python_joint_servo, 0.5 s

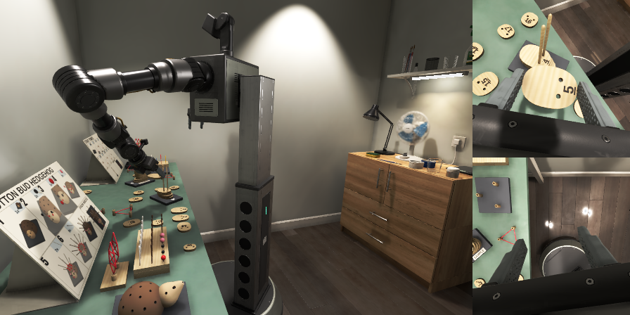R joints 115 34 -124 134 -71 -9 36, 442 -281 322, 22 -14 -97, -52 -86 0, 72. L joints 58 77 -112 128 -18 1 -148, 267 263 160, 5 -71 -71, -100 -7 -1, 74. Torso joints 876. Base. Camera -544 1041 480, 45 -87 -22, -89 -46 2
right.servo_j([2.014, 0.588, -2.163, 2.341, -1.238, -0.163, 0.636])
right.gripper.move(0.072)
left.servo_j([1.009, 1.338, -1.961, 2.229, -0.315, 0.011, -2.578])
left.gripper.move(0.074)
torso.move(0.876)
base.move(0.000, 0.000, 0.000)

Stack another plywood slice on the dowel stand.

right.servo_j([2.016, 0.587, -2.162, 2.344, -1.239, -0.162, 0.641])
left.servo_j([1.237, 1.220, -1.938, 2.238, -0.576, 0.124, -2.507])
left.gripper.move(0.064)
